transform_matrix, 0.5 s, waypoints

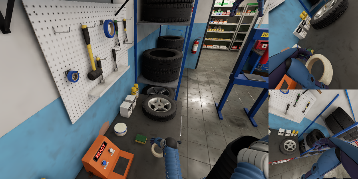R 436 53 993, 0 0 -100, 100 0 0, 116, tips 15 -27 139, 23 111 142, 6 111 142, -11 111 137. L 426 509 83, 0 -1 -100, -100 -7 0, 103, tips 16 13 142, 23 -106 142, 6 -106 142, -11 -103 137. Camera -12 925 1023, 76 -35 -54, -43 -90 -1
right matrix: 0.000 1.000 -0.002 0.436 1.000 0.000 -0.002 0.053 -0.002 -0.002 -1.000 0.993; gripper: 0.116; thumb: 0.015 -0.027 0.139; index: 0.023 0.111 0.142; middle: 0.006 0.111 0.142; ring: -0.011 0.111 0.137
left matrix: 0.067 -0.998 -0.003 0.426 -0.998 -0.066 -0.007 0.509 0.006 0.003 -1.000 0.083; gripper: 0.103; thumb: 0.016 0.013 0.142; index: 0.023 -0.106 0.142; middle: 0.006 -0.106 0.142; ring: -0.011 -0.103 0.137

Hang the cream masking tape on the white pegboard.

right matrix: 0.000 1.000 -0.001 0.437 1.000 0.000 -0.001 0.053 -0.001 -0.001 -1.000 0.992
left matrix: 0.089 -0.995 0.044 0.470 -0.996 -0.089 0.010 0.545 -0.006 -0.044 -0.999 0.196; gripper: 0.088; thumb: 0.015 -0.002 0.144; index: 0.022 -0.092 0.143; middle: 0.006 -0.099 0.142; ring: -0.011 -0.099 0.138
